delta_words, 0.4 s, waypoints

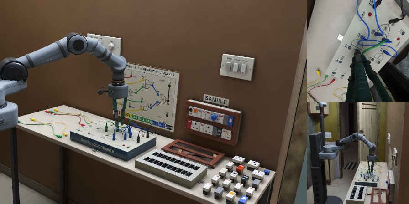R -134 589 1586, 6 100 -5, 65 -7 -75, 21. Base. Camera 682, 2 28 96, 100 -7 0

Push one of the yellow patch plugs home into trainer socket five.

R left 10 up 50 away 10 tipaway 0 open 4 B500500500
